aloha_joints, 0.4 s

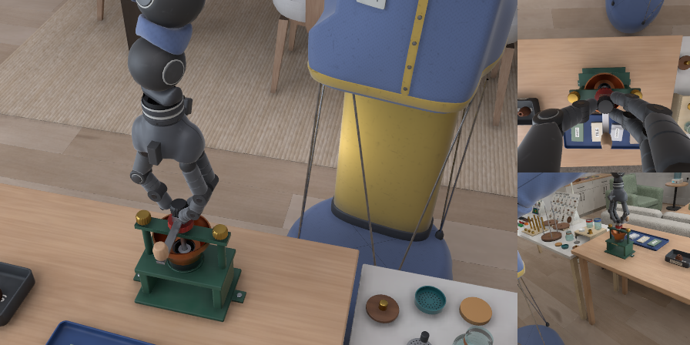R joints 121 36 -116 107 -76 22 64, 740 -191 221, 0 0 -100, -9 100 1, 19, tips 0 -21 176, 15 20 178, -15 21 177. Torso joints 581. Camera 1332 227 925, -68 -31 -67, -41 91 0
[2.113, 0.622, -2.021, 1.876, -1.326, 0.377, 1.114, 0.12, 0.000, -0.021, 0.176, 0.015, 0.020, 0.178, -0.015, 0.021, 0.177, 0.581]

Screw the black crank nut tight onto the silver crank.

[2.076, 0.634, -1.963, 1.873, -1.375, 0.363, 1.876, 0.03, 0.000, -0.011, 0.172, 0.015, 0.012, 0.175, -0.015, 0.012, 0.175, 0.581]
